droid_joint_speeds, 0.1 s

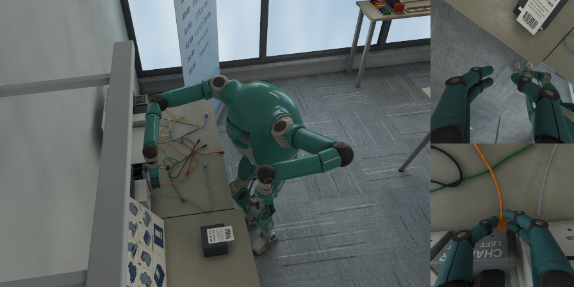R joints 93 51 -79 83 85 -77 -4, 557 -166 800, 1 -1 -100, 55 84 0, 9, tips 0 -14 145, 12 9 147, -12 15 147. L joints 84 115 -61 122 -69 82 -60, 361 405 986, 1 -5 -100, 1 -100 5, 30, tips 0 24 145, 12 -23 146, -12 -23 146. Torso joints 432. Base. Camera 1071 1097 2312, -42 -59 -69, -79 62 -5

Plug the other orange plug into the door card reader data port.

[0.04, 0.02, 0.03, 0.02, 0.03, -0.06, 0.00, 1.00, 0.000, 0.000, 0.000, 0.000, 0.000, 0.000, 0.000, 0.000, 0.000, 0.00, 0.01, 0.00, 0.00, 0.00, 0.00, 0.00, 0.76, 0.000, 0.000, 0.000, 0.000, 0.000, 0.000, 0.000, 0.000, 0.000, 0.000, 0.000, 0.000, 0.00]
